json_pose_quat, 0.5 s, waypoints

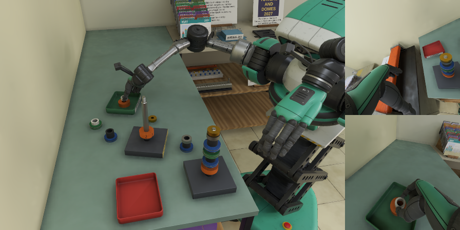R 576 -550 49, 39 -27 -88, -58 -81 -1, 14, tips 15 27 124, 15 66 125, 6 45 63, -10 42 56, -22 41 51. L 530 172 280, 0 0 -100, -100 0 0, 96, tips 15 12 123, 21 -106 124, 4 -106 125, -13 -107 122, -28 -104 102. Base. Camera 1006 396 691, -48 -65 -59, -80 60 -1
{"right": {"position": [0.576, -0.550, 0.049], "rotation": [0.072, 0.923, -0.298, 0.232], "gripper": 0.014, "thumb": [0.015, 0.027, 0.124], "index": [0.015, 0.066, 0.125], "middle": [0.006, 0.045, 0.063], "ring": [-0.010, 0.042, 0.056], "little": [-0.022, 0.041, 0.051]}, "left": {"position": [0.530, 0.172, 0.280], "rotation": [0.000, 0.707, -0.707, -0.001], "gripper": 0.096, "thumb": [0.015, 0.012, 0.123], "index": [0.021, -0.106, 0.124], "middle": [0.004, -0.106, 0.125], "ring": [-0.013, -0.107, 0.122], "little": [-0.028, -0.104, 0.102]}, "base": [0.000, 0.000, 0.000]}

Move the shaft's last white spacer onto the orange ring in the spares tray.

{"right": {"position": [0.578, -0.552, 0.037], "rotation": [0.072, 0.923, -0.298, 0.233], "gripper": 0.015, "thumb": [0.015, 0.026, 0.124], "index": [0.015, 0.067, 0.125], "ring": [-0.010, 0.041, 0.056], "little": [-0.021, 0.041, 0.051]}, "left": {"position": [0.530, 0.172, 0.281]}}
